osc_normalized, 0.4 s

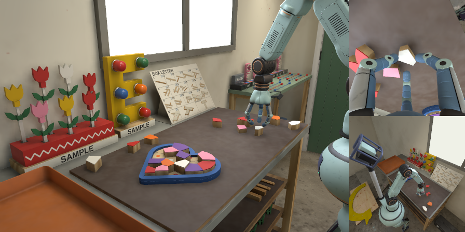R 380 -95 73, 0 1 -100, -27 96 1, 42, tips 0 -29 147, 25 14 147, -26 14 146. Base. Camera -68 1036 481, 61 -73 -31, -77 -64 -2

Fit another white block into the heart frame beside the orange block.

[-0.009, -0.035, -0.024, 0.006, -0.003, 0.011, 0.41, 0.000, 0.000, 0.000, 0.000, 0.000, 0.000, 0.000, 0.000, 0.000, 0.000, 0.000, 0.000]
